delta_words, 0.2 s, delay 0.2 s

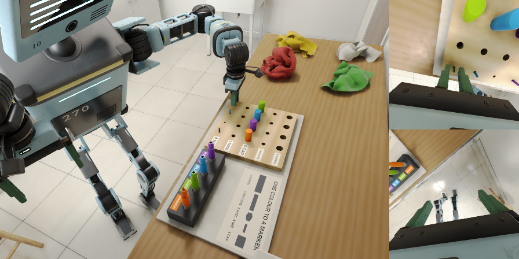R -336 412 303, 0 100 0, -75 0 -66, 110. L 108 649 816, 0 100 0, -42 0 -91, 20. Base. Camera 702, -6 70 71, 100 9 0

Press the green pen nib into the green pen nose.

R right 0 L tipaway 0 close 17
